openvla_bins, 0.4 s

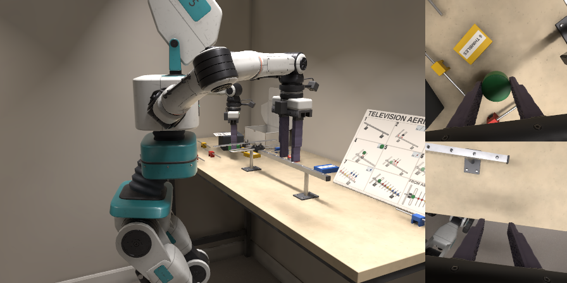R 222 39 1099, 1 98 21, 41 19 -89, 46. L 100 20 1774, 2 98 22, -11 22 -97, 53. Base. Camera 452, -1 -98 -21

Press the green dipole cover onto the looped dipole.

128 128 128 128 128 128 91 143 75 71 126 78 117 86 128 128 128
